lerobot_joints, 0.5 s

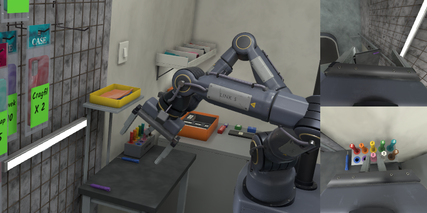R joints 9 45 13 103 -128 23 107, 619 -177 97, 69 5 -72, 7 -100 -1, 20. L joints -59 -40 -58 111 -55 65 -80, 372 432 290, 50 -2 -87, 86 7 50, 110. Torso joints 507. Base. Camera -66 1416 713, 36 -89 -28, -91 -40 10
{"right_j1.pos": 8.8, "right_j2.pos": 45.2, "right_j3.pos": 12.7, "right_j4.pos": 103.3, "right_j5.pos": -128.1, "right_j6.pos": 22.7, "right_j7.pos": 107.1, "right_grip.pos": 18, "left_j1.pos": -59.2, "left_j2.pos": -39.6, "left_j3.pos": -57.9, "left_j4.pos": 110.9, "left_j5.pos": -54.8, "left_j6.pos": 64.5, "left_j7.pos": -80.3, "left_grip.pos": 100, "t1.pos": 506.9, "forward.pos": 0.0, "left.pos": 0.0, "turn_left.pos": 0.0}

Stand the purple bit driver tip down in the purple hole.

{"right_j1.pos": 8.6, "right_j2.pos": 41.8, "right_j3.pos": 12.9, "right_j4.pos": 106.7, "right_j5.pos": -126.7, "right_j6.pos": 22.8, "right_j7.pos": 106.7, "right_grip.pos": 18, "left_j1.pos": -59.2, "left_j2.pos": -39.6, "left_j3.pos": -57.9, "left_j4.pos": 110.9, "left_j5.pos": -54.8, "left_j6.pos": 64.5, "left_j7.pos": -80.3, "left_grip.pos": 100, "t1.pos": 506.9, "forward.pos": 0.0, "left.pos": -0.1, "turn_left.pos": 0.0}
